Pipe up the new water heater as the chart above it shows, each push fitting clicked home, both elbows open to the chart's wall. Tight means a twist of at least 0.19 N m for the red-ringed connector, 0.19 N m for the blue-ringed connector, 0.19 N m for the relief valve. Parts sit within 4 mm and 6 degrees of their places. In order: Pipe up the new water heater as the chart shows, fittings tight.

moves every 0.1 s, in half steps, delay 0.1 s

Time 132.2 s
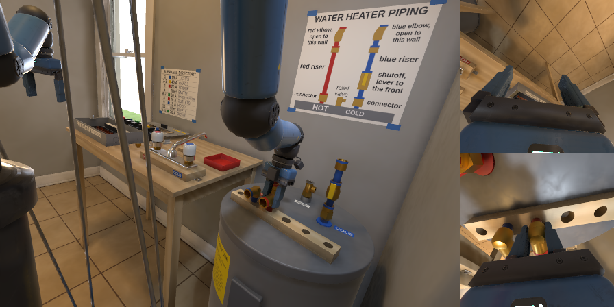C517 R543586402489599490569500428032e509509342 L343529435495599511400494506094e377505363

hold
R500464500502506500500
R500428500504516499500
R501412506508550498500
R502410512512584498500
R503414516514600499500
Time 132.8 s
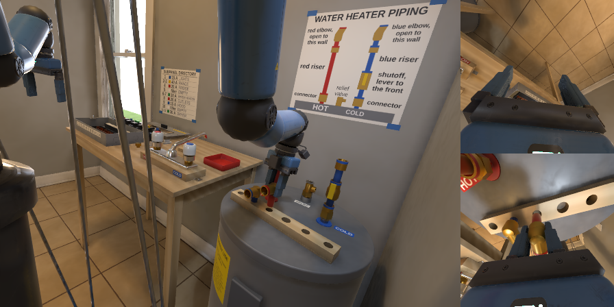C517 R543571403489599497547503412032e506510337 L344529435495599511400494506094e377505363

R504420520515604501500
R507424525513604506500
R510428529512602510500
R510432533511602512500
R513434534509602513500
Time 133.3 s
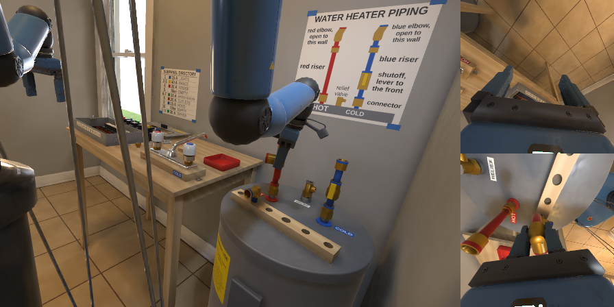C517 R545548411494598521445514418032e504510334 L344529435495599511400494506094e377505363

R513436538507602513500
R514438540507604515500
R517442544505604515500
R517444548501602516500
R521446555497602515500
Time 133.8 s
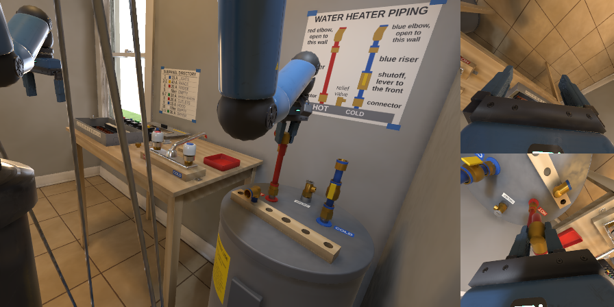C517 R549533421504596526401507491032e509508344 L343529435495599511400494506094e377505363

R522452561495600515500
R520470561492582512500
R517490556491558508500
R511508537495532505500
R505516515496510503500
